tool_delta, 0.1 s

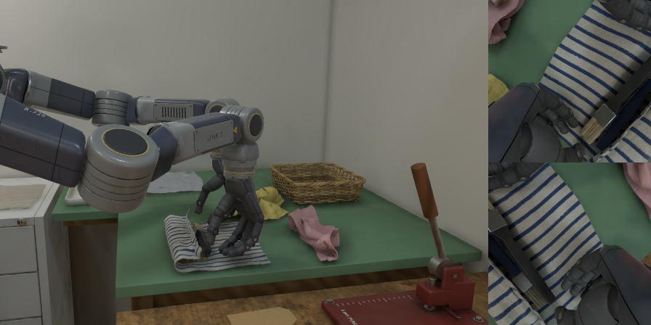R -43 345 839, -52 79 -32, 68 61 41, 21, tips 15 29 124, 21 65 125, 4 65 125, -13 65 122, -27 67 109. L -81 345 1013, -61 79 3, -79 -61 4, 20, tips 15 -29 124, 21 -65 125, 4 -64 125, -13 -64 122, -28 -66 109. Base. Camera 385, 0 21 98, 100 -2 0

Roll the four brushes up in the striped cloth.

R495509491491500500511t500492500i500508500m500507500r500508500l500508500 L497491491509500499512t500508500i500492500m500492500r500492500l500492500
